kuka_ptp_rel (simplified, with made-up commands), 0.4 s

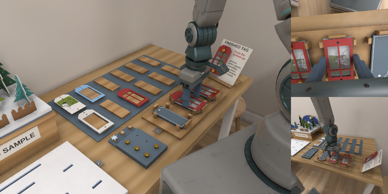R joints 12 36 1 131 -2 13 -30, 423 -71 34, 0 1 -100, -34 94 1, 56. Torso joints 561. Base. Camera -57 378 496, 71 -40 -58, -49 -87 1

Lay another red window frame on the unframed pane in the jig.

GRIP(71.4)
